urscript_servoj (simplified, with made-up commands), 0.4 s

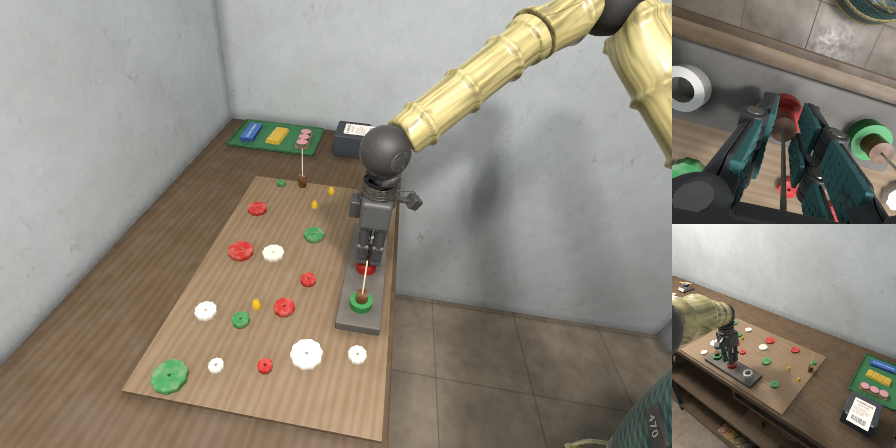R joints 136 35 41 115 -61 -61 39, 667 -166 82, 0 0 -100, -28 96 0, 22. Torso joints 543. Camera 519 374 607, 30 -71 -64, -90 -43 5
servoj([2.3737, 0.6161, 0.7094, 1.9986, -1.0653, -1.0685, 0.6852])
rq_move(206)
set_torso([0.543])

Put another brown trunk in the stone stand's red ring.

servoj([2.3668, 0.6128, 0.7036, 2.0003, -1.0714, -1.0559, 0.6889])
rq_move(225)
